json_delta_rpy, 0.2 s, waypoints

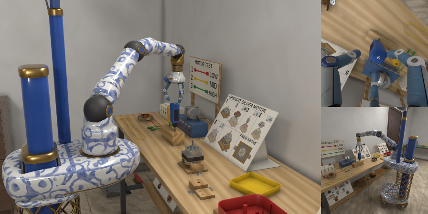R 545 341 254, -1 1 -100, 2 100 1, 65, tips 0 -42 146, 34 20 146, -35 20 146. Base. Camera -176 -1250 656, 36 90 -25, 93 -37 0

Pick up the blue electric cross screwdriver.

{"arm": {"position": {"x": -0.3, "y": 5.1, "z": -1.2}, "rotation": {"roll": -1.3, "pitch": -0.5, "yaw": -0.9}, "grip": 0.43, "thumb": {"thumb_x": 0.0, "thumb_y": 1.5, "thumb_z": -0.1}, "index": {"index_x": -1.1, "index_y": -0.4, "index_z": -0.2}, "middle": {"middle_x": 1.1, "middle_y": -0.6, "middle_z": -0.3}}}
